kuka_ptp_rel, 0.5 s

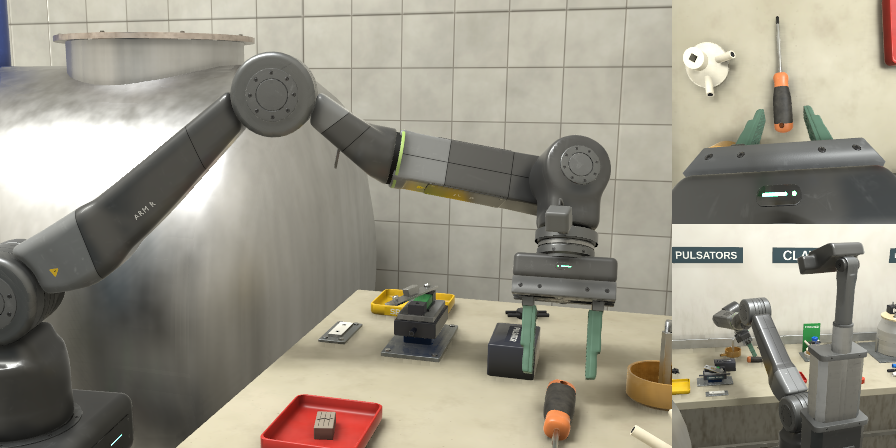R joints -9 61 40 -24 87 -71, 753 -40 57, -5 -42 -91, -99 12 0, 55. Torso joints 318. Camera 661 -903 367, -18 97 -18, 98 18 0

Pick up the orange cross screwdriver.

PTP_REL {A1 0.09, A2 1.62, A3 0.20, A4 0.00, A5 -1.44, A6 1.08}
